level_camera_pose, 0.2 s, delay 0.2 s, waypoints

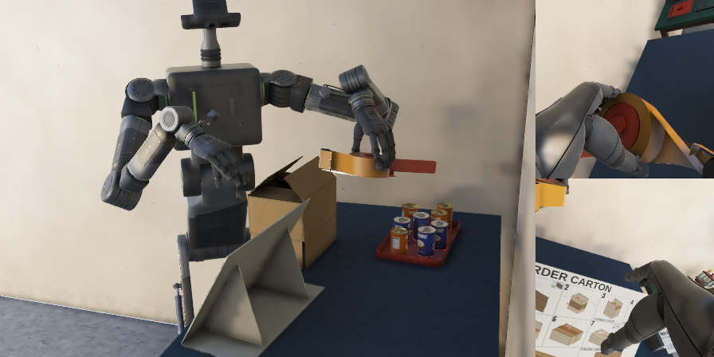R -109 479 1515, 32 93 -16, 63 -33 -70, 96, tips 16 -12 123, 20 101 126, 4 107 125, -13 107 122, -28 105 102. L 240 450 1556, -7 100 -7, -42 3 91, 96, tips 15 13 122, 22 -111 122, 5 -105 125, -12 -103 122, -28 -98 106. Base. Camera 1592, -1 30 95, 100 4 0
R473620629532593484563467430096t500500500i500500500m500500500r500500500l500500500 L560613639493600493458503591096t500500500i500500500m500500500r500500500l500500500 B500500500

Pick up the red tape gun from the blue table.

R468608622551584480568447449096t501500500i500504498l500500501 L536603638473594482501519598091t496477502i498530507m500521500r501508501
